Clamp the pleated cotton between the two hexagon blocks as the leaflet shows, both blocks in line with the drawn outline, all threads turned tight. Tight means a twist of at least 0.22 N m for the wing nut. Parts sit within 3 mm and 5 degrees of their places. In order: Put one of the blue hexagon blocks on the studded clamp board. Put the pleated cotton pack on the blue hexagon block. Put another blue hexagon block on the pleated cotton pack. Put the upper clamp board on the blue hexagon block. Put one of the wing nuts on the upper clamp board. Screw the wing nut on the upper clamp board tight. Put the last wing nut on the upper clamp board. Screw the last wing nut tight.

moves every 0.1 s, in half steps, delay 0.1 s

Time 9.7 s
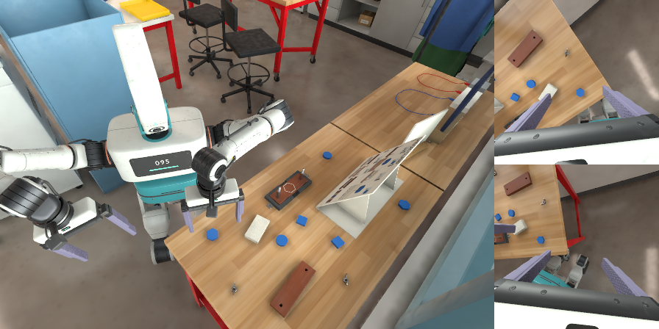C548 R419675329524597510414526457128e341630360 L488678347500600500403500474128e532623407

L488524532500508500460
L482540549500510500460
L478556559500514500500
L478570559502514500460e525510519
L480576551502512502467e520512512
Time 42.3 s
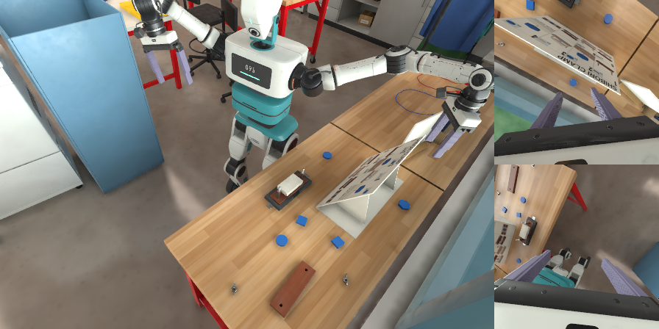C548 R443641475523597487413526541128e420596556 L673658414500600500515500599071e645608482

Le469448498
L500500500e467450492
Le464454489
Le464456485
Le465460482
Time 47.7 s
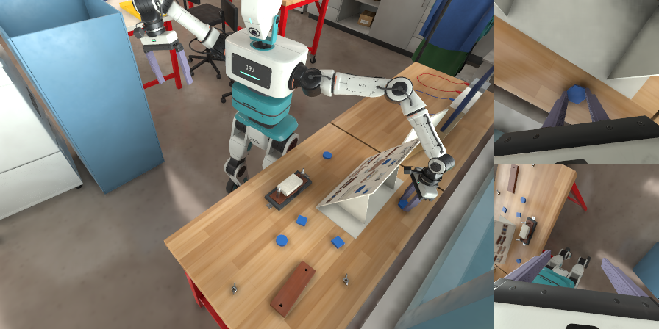C548 R443641475523597487413526541128e420596556 L683735405500600500512500599042e647630460

L500424502e497458521
L500406502
L500394500
L498394500
L500394500
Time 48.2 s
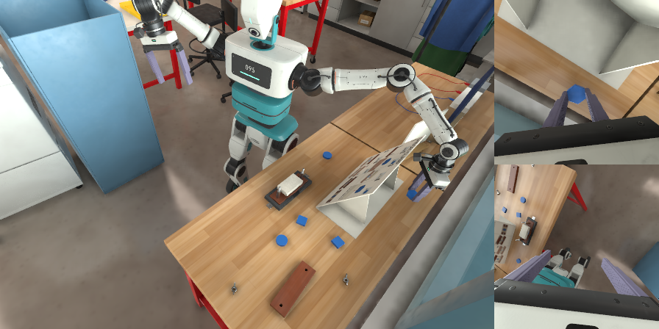C548 R443641475523597487413526541128e420596556 L683711405500600500512500599042e646618467

L500394500e487462510
L500394500e485462506
L498394500e484466502
L500394500e483470496
L496394503e481470496
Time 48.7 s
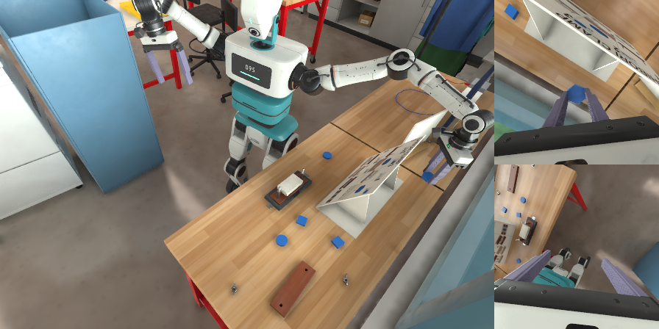C548 R443641475523597487413526541128e420596556 L683682406500600500512500599042e642608469

L482402515500498500500e481462513
L465412529500494500500e478452535
L443436546500490500500
L425464560500488502500e492466592
L418484567500486502500e506494604
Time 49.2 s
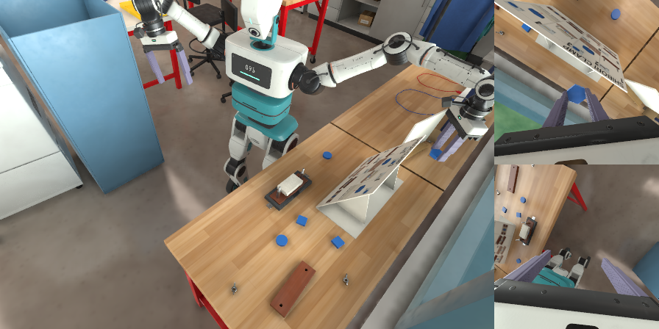C548 R443641475523597487413526541128e420596556 L673660413501600500506500600042e637596482

L416498567501484504500e513516599
L416514564503484504500e532554589
L417528557502486502500e546586573
L419546547500486502500e543596553
L423560540500484502500e533590538
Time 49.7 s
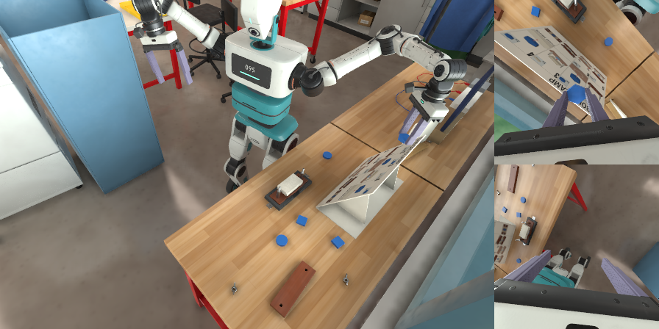C548 R443641475523597487413526541128e420596556 L651662430501600500493501600042e645611506

L424572534502484502500e525582525
L427576530502486502500e520574517
L424576522500486502500e514558512
L421570516500484502500e508536503
L414560507500482502500e506514485
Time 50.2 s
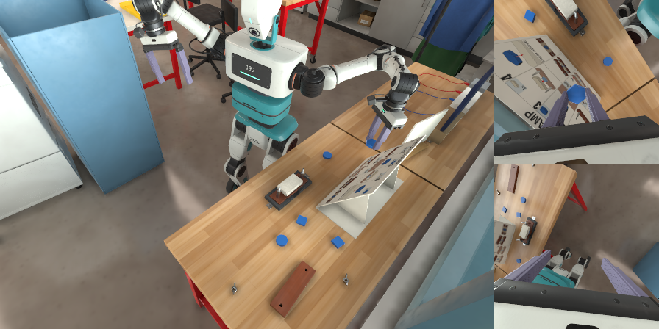C548 R443641475523597487413526541128e420596556 L631682439501600500478500598042e650628510

L406548494500480502500e509498461
L402534479500476502500e513492430
L401520469500476502500
L400514463500476502500
L398512461500476502500
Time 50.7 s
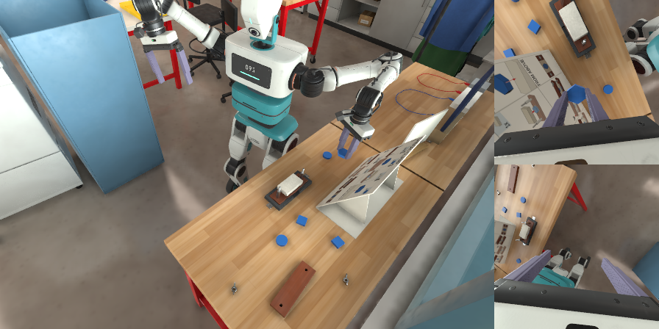C548 R443641475522597487413526541128e420596556 L602692434501600500456500590042e652626489

L398512463498476502500
L399514465498478502500
L397518469500478502500
L400524473500480502500
L408538476498482502500
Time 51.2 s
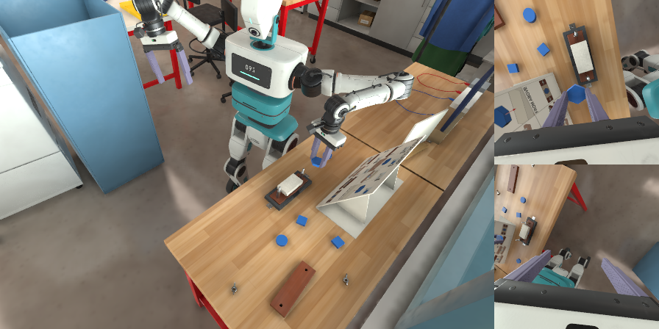C548 R443641475522597487413526541128e420596556 L577696426501600501440500580042e644633453

L421552480498484502500
L446568487500488500500
L469576492500494500500
L488564498498498502500
L498544500
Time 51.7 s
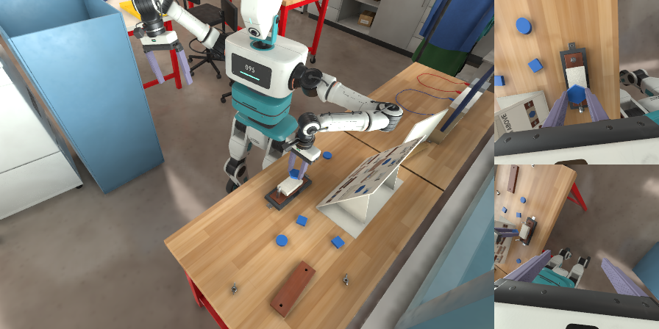C548 R443641475523597487413526541128e420596556 L562713422501600501432500573042e635646438

L500524500
L500510498
L500504500
hold
hold
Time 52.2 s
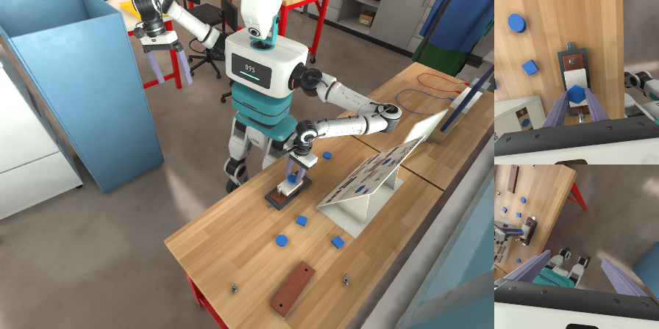C548 R443641475523597487413526541128e420596556 L561718422500600500432500573042e635646439

hold
hold
L496510499
L494520497
L494522497
L498516498
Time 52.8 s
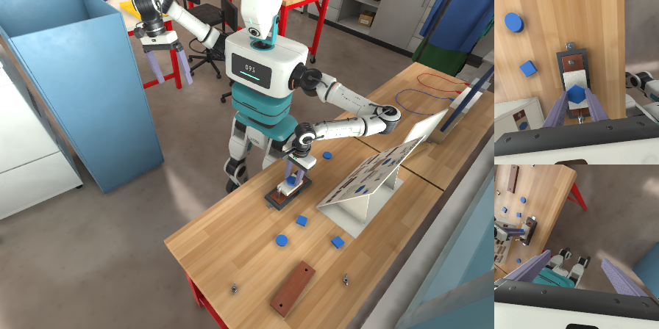C548 R443641475523597487413526541128e420596556 L560721422500600500432500573042e634647437

L500508500
L500502500500500500515
L500500500
hold
hold
hold
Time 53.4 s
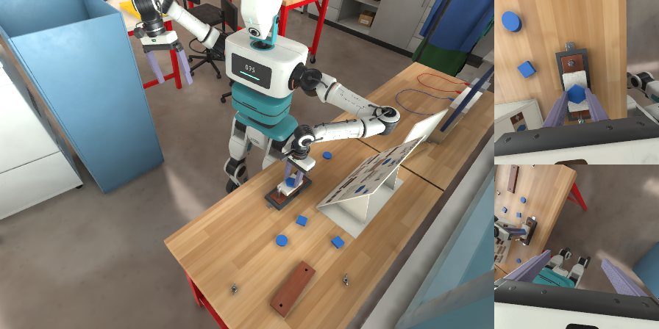C548 R443641475523597487413526541128e420596556 L560722422500600500432500573052e634648437

hold
hold
hold
L500482500
L500460500500500500529
L500438500
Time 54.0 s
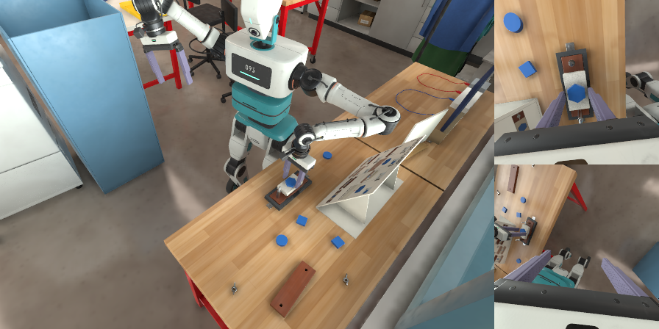C548 R443641475523597487413526541128e420596556 L560718422500600500432500573057e634647438

L500424500
L500434500
L500454500
L500478500
hold
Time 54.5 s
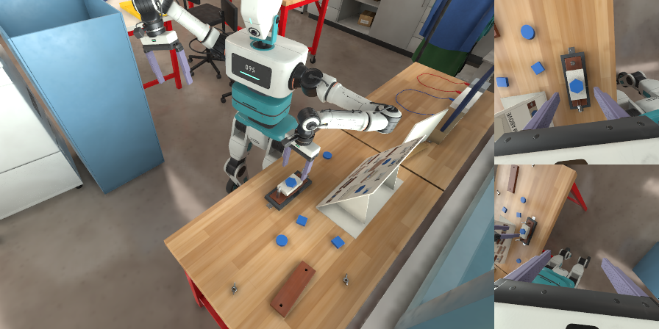C548 R443641475523597487413526541128e420596556 L560703422500600500432500573086e634646437

L500500500
hold
B501500499
B506500495
B514500486
B525499475
R496502499 B535499465
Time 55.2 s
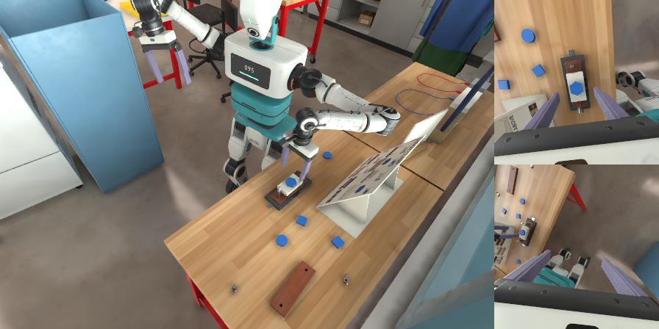C548 R439640475522597486414526544128e417596556 L555703418499600500434500575086e626646429

B544499457
L498500498 B551498450
L498500498 B557497443
B562496438
B566496435
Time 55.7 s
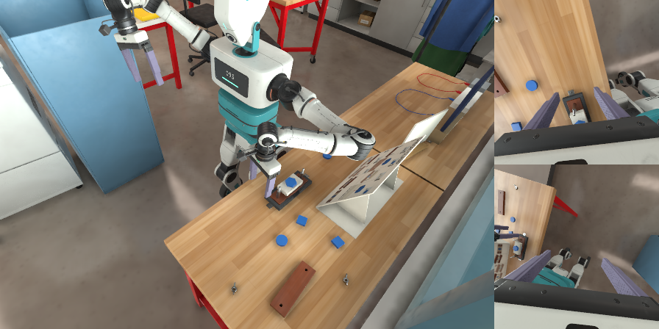C548 R411641474519597482423526559128e404596558 L515703397500600500449499586086e583646392

L498500500 B567496434
R498500502 B567496433
B565496435
R500500502 B562496438
B557497443
